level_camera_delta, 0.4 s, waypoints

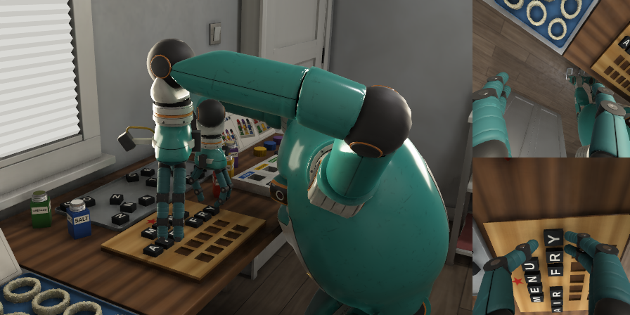R -59 549 1256, 0 100 -1, 87 0 -49, 40, tips 0 -29 145, 12 28 146, -12 28 146. L -91 348 749, 0 100 0, -2 0 100, 126, tips 0 75 145, 12 -74 147, -12 -74 147. Base. Camera 606, 1 32 95, 100 -2 0

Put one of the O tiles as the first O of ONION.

R440480559501515500494t500504500i500496500m500498500 L500500500 B500500500
